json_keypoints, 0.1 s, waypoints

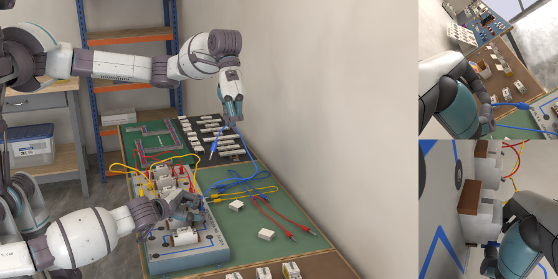R 669 28 81, 83 36 -42, -30 93 21, 0, tips 23 44 132, 28 70 134, 9 55 80. L 754 30 377, 1 -3 -100, -47 88 -4, 0, tips 25 -48 134, 28 -65 135, 9 -56 78. Base. Camera 1005 -1167 843, -24 89 -38, 97 24 -4
{"right": {"points": [569.0, -15.8, 131.6, 671.8, 18.5, 79.1, 665.8, 37.1, 83.2], "thumb": [23.0, 43.7, 131.8], "index": [28.1, 70.3, 133.9], "middle": [8.6, 55.0, 79.5]}, "left": {"points": [751.8, 33.7, 497.2, 748.8, 38.5, 376.9, 758.2, 20.9, 377.6], "thumb": [24.6, -48.1, 133.6], "index": [27.8, -64.9, 135.3], "middle": [8.6, -56.2, 78.4]}, "base": [0.0, 0.0, 0.000]}

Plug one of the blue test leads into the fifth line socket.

{"right": {"points": [572.6, -9.9, 135.9, 671.0, 17.2, 71.8, 666.1, 36.7, 75.9], "thumb": [27.2, 63.9, 121.3], "index": [31.1, 51.2, 122.4], "middle": [8.6, 55.1, 79.4]}, "left": {"points": [751.1, 33.8, 497.6, 748.7, 38.4, 377.3, 758.1, 20.7, 378.1], "thumb": [28.1, -70.6, 118.9], "index": [32.7, -44.2, 120.7], "middle": [8.6, -56.2, 78.3]}, "base": [-0.1, 0.2, 0.000]}
